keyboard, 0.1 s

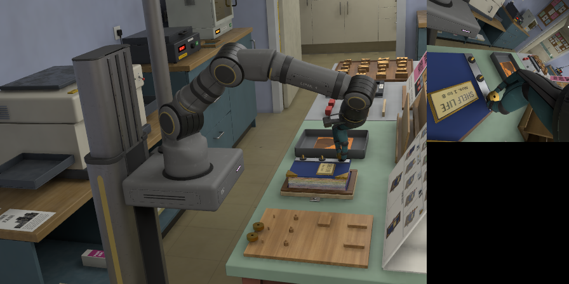R 279 515 1245, 0 100 0, -9 0 100, 10, tips 12 23 104, 13 55 105, 6 36 58. Base. Camera 588, -3 34 94, 99 10 0

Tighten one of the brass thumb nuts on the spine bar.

> e12 x10 middle 0 0 -2
